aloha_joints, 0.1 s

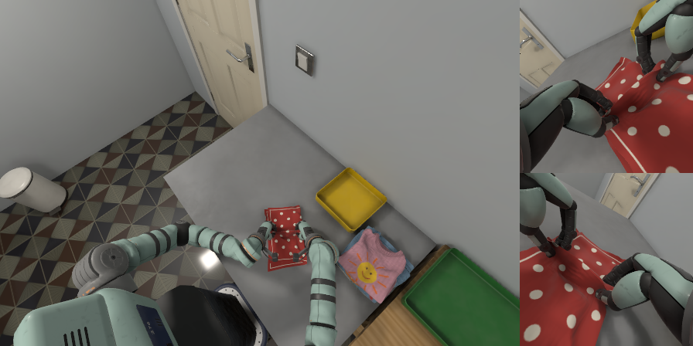R joints 69 21 -59 54 107 -53 -11, 582 40 14, -16 23 -96, 54 84 11, 0, tips 14 37 102, 16 49 105, 3 48 104. L joints 37 20 -43 105 34 -125 139, 506 102 14, 23 -12 -96, -74 -67 -10, 1, tips 16 -36 102, 21 -50 105, 4 -50 105. Torso joints 233. Base. Camera 394 -127 983, 22 43 -88, 78 -61 -11
[0.647, 0.345, -0.756, 1.832, 0.601, -2.186, 2.419, 0.01, 0.016, -0.036, 0.102, 0.021, -0.050, 0.105, 0.004, -0.050, 0.105, 1.200, 0.366, -1.034, 0.949, 1.876, -0.917, -0.188, 0.00, 0.014, 0.037, 0.102, 0.016, 0.049, 0.105, 0.003, 0.048, 0.104, 0.233, 0.000, 0.000, 0.000]

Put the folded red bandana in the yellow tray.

[0.647, 0.345, -0.755, 1.832, 0.603, -2.185, 2.418, 0.00, 0.016, -0.056, 0.092, 0.017, -0.032, 0.097, 0.004, -0.041, 0.101, 1.202, 0.367, -1.035, 0.949, 1.875, -0.918, -0.183, 0.00, 0.015, 0.056, 0.092, 0.016, 0.032, 0.097, 0.004, 0.041, 0.101, 0.233, 0.000, 0.000, 0.000]
